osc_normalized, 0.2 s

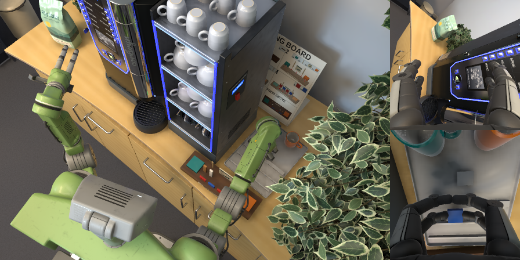R 670 -214 41, 12 -3 -99, -26 -97 -1, 0, tips 19 -10 127, 18 3 125, -18 21 130, -18 -21 130. L 444 524 440, 74 50 -44, 60 -20 78, 126, tips 18 74 147, 18 -74 147, -18 -74 147, -18 74 147. Base. Camera -19 -275 1493, 39 23 -89, 47 -88 -2

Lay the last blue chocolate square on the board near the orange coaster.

[-0.149, 0.019, 0.171, -0.026, -0.184, 0.000, 1.00, 0.000, 0.000, 0.000, 0.000, 0.012, 0.013, 0.000, 0.006, 0.006, 0.000, 0.000, 0.000, -0.004, 0.000, 0.001, 0.000, 0.000, 0.000, -1.00, 0.000, 0.000, 0.000, 0.000, 0.000, 0.000, 0.000, 0.000, 0.000, 0.000, 0.000, 0.000, 0.000, 0.000, 0.000]
